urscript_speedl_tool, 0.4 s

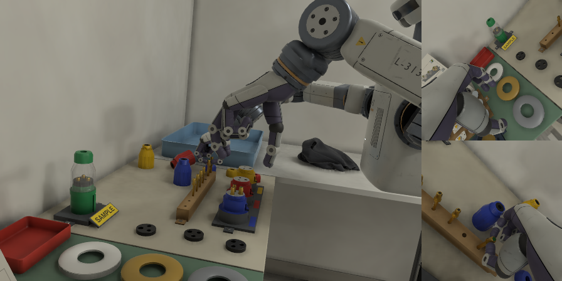R 22 321 1099, -7 100 0, -100 -7 3, 2, tips 17 34 107, 19 58 108, 6 43 74, -10 40 66, -22 40 59. L 70 137 550, 0 100 0, 90 0 -44, 60, tips 15 -9 125, 24 -84 126, 6 -84 126, -10 -40 66, -22 -39 59. Camera 1171, 2 21 98, 100 -9 0

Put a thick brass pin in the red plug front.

speedl(in_tool([0.000, 0.001, -0.015, 0.00, 0.00, 0.00]), a=5) # right
rq_move(255) # right
set_thumb([0.002, 0.009, -0.007]) # right
set_index([0.002, -0.007, -0.006]) # right
set_middle([0.000, 0.000, -0.008]) # right
set_ring([0.000, 0.000, -0.006]) # right
set_little([0.000, 0.000, -0.007]) # right
speedl(in_tool([0.000, 0.000, 0.000, 0.00, 0.00, 0.00]), a=5) # left
rq_move(97) # left
set_thumb([0.000, 0.000, 0.000]) # left
set_index([0.000, 0.000, 0.000]) # left
set_middle([0.000, 0.000, 0.000]) # left
set_ring([0.000, 0.000, 0.000]) # left
set_little([0.000, 0.000, 0.000]) # left
